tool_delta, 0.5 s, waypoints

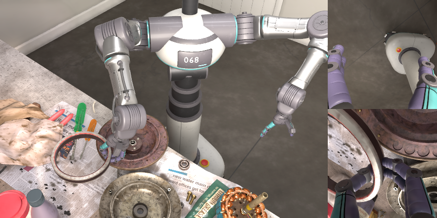R -140 728 520, -36 93 1, 93 36 -4, 5, tips 0 -12 95, 8 4 96, -8 4 96. L 375 839 695, 0 100 0, -99 0 -11, 83, tips 0 50 96, 8 -49 97, -8 -49 97. Camera 825, 0 72 69, 100 0 0

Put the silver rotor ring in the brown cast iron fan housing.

R557587462495512534495t500533469i500474480m500473479 L500500500
